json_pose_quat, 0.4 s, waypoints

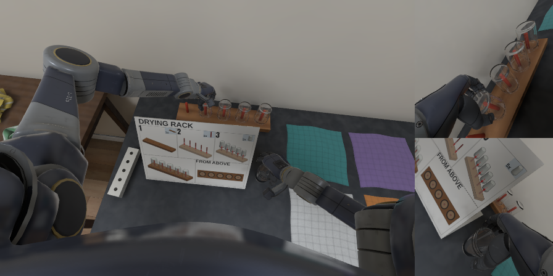R 314 -199 86, 0 -1 -100, 90 44 0, 82, tips 14 -2 124, 21 95 126, 4 96 125, -12 95 121, -27 93 108. L 592 61 114, -1 0 -100, -85 52 1, 50, tips 15 -15 124, 22 -79 125, 4 -80 126, -13 -74 121, -28 -76 109. Base. Head 6 64. Camera 95 5 800, 43 4 -90, 10 -99 0
{"right": {"position": [0.314, -0.199, 0.086], "rotation": [0.005, 0.528, 0.849, -0.004], "gripper": 0.082, "thumb": [0.014, -0.002, 0.124], "index": [0.021, 0.095, 0.126], "middle": [0.004, 0.096, 0.125], "ring": [-0.012, 0.095, 0.121], "little": [-0.027, 0.093, 0.108]}, "left": {"position": [0.592, 0.061, 0.114], "rotation": [0.003, 0.488, -0.873, -0.001], "gripper": 0.050, "thumb": [0.015, -0.015, 0.124], "index": [0.022, -0.079, 0.125], "middle": [0.004, -0.080, 0.126], "ring": [-0.013, -0.074, 0.121], "little": [-0.028, -0.076, 0.109]}, "base": [0.000, 0.000, 0.000], "head": [0.101, 1.120]}

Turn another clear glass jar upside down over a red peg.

{"right": {"position": [0.314, -0.199, 0.080], "thumb": [0.015, -0.002, 0.124], "little": [-0.028, 0.096, 0.106]}, "left": {"position": [0.592, 0.060, 0.110], "gripper": 0.035, "thumb": [0.016, -0.035, 0.121], "index": [0.020, -0.067, 0.124], "middle": [0.004, -0.073, 0.124], "ring": [-0.013, -0.073, 0.121], "little": [-0.028, -0.075, 0.109]}, "head": [0.101, 1.119]}
